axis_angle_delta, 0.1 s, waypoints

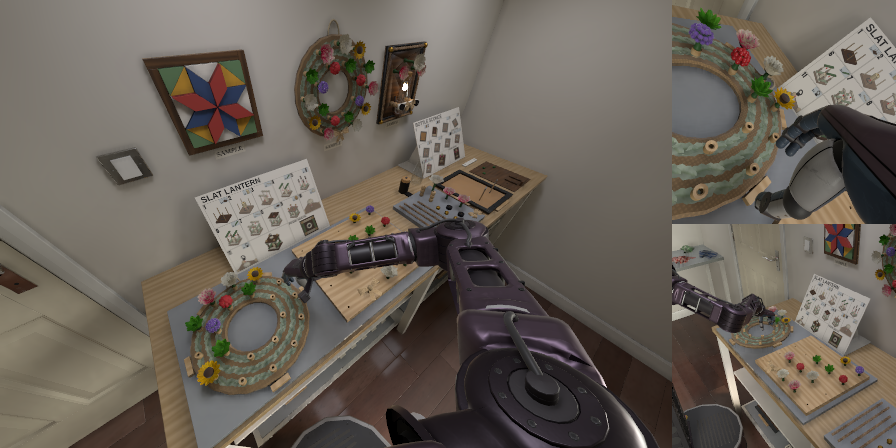R 476 -90 140, 0 0 -100, 86 51 0, 47, tips 13 10 104, 20 69 105, 6 69 105, -9 34 55, -18 33 50. Base. Head -26 44. Camera 125 -38 710, 65 -31 -70, -44 -90 0

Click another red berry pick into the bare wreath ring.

position: 2.5 -13.2 0.0; rotation: -0.01 0.11 -0.99 0.5; gripper: 4.7; thumb: 0.0 -0.1 0.0; index: 0.0 0.0 0.0; middle: 0.0 0.0 0.0; ring: 0.0 0.0 0.0; little: 0.0 0.0 0.0
base: 0.0 0.0 0.0
head: 0.7 -0.1
